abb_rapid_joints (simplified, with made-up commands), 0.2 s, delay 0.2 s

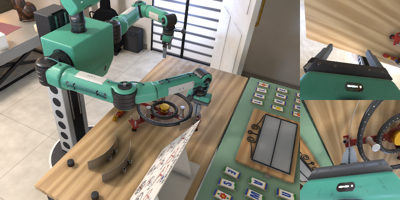R joints 91 1 -91 56 89 -90 146, 703 62 115, 2 -1 -100, -100 0 -2, 3. L joints 91 99 -79 133 -82 99 -134, 344 457 173, 0 0 -100, 18 -98 0, 110. Torso joints 560. Base. Camera 968 -973 1006, -36 70 -62, 88 48 3
T_ROB_R: MoveAbsJ [90.8,0.5,-90.5,56.5,89.4,-89.5,145.7], v10, fine, tool0;
T_ROB_R: g_MoveTo 3.1;
T_ROB_L: MoveAbsJ [90.6,98.7,-78.6,133.0,-81.9,98.7,-134.4], v10, fine, tool0;
T_ROB_L: g_MoveTo 110.0;
Set_torso [560.3];
Set_base [0.0,0.0,0.0];

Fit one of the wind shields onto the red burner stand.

T_ROB_R: MoveAbsJ [90.7,0.7,-91.9,56.7,90.0,-88.3,145.9], v30, fine, tool0;
T_ROB_R: g_MoveTo 0.0;
T_ROB_L: MoveAbsJ [90.7,98.7,-78.4,133.0,-81.8,98.9,-134.4], v10, fine, tool0;
Set_torso [558.6];
Set_base [-0.1,0.1,0.0];
